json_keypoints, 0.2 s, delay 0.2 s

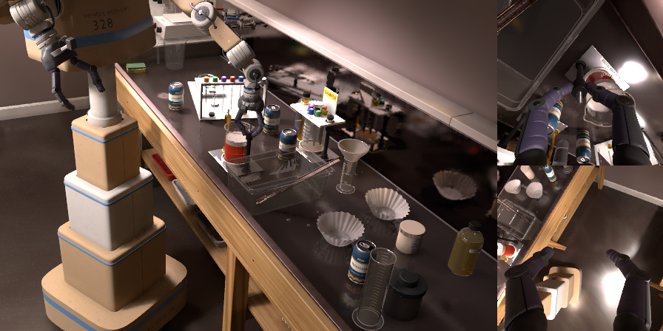R 415 -421 486, 54 17 -82, 3 -98 -18, 84, tips 0 -51 146, 0 50 146. L 514 210 176, 0 1 -100, -95 -31 0, 16, tips 0 15 145, 0 -18 146. Base. Camera 1450 -1269 1059, -46 73 -50, 82 56 7
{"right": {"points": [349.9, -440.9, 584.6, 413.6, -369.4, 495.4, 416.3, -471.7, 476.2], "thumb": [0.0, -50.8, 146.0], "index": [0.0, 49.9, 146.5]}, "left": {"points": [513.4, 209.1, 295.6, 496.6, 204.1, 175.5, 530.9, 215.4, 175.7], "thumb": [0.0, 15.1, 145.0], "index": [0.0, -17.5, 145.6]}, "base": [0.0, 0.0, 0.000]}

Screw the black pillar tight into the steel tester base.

{"right": {"points": [350.0, -440.8, 584.6, 413.7, -369.2, 495.4, 416.5, -471.8, 476.2], "index": [0.0, 50.1, 146.5]}, "left": {"points": [512.8, 209.0, 294.7, 502.7, 206.3, 174.7, 522.7, 212.9, 174.7], "thumb": [0.0, -4.7, 136.2], "index": [0.0, 12.3, 131.7]}, "base": [-0.1, 0.0, 0.000]}
